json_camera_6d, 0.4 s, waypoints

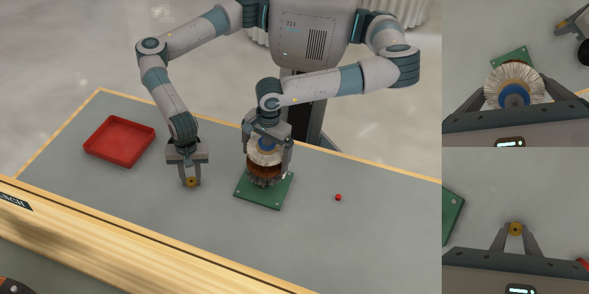R -98 115 1345, 4 67 74, -100 3 2, 36. L 136 36 1239, 3 67 74, -79 -44 43, 128. Base. Camera 1082, -3 -67 -74
{"right": {"position": [-0.098, 0.115, 1.345], "rotation": [0.011, 0.739, -0.673, -0.999, 0.033, 0.019], "gripper": 0.036}, "left": {"position": [0.136, 0.036, 1.239], "rotation": [-0.616, 0.597, -0.514, -0.787, -0.440, 0.432], "gripper": 0.128}, "base": [0.000, 0.000, 0.000]}

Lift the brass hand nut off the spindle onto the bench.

{"right": {"position": [-0.097, 0.115, 1.345], "rotation": [0.011, 0.739, -0.673, -0.999, 0.032, 0.019], "gripper": 0.059}, "left": {"position": [0.136, 0.036, 1.240], "rotation": [-0.616, 0.597, -0.515, -0.787, -0.440, 0.432], "gripper": 0.114}, "base": [0.000, 0.000, 0.000]}
